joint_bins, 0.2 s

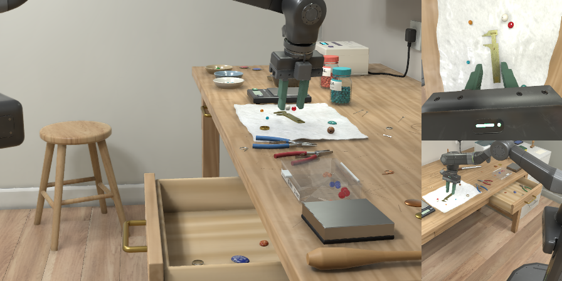R joints -76 80 25 15 74 -89, 250 730 819, -23 8 -97, 33 94 0, 35. Torso joints 488. Camera 1392 -339 1154, -78 57 -26, 59 81 0

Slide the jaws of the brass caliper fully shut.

128 131 123 128 131 128 82 128
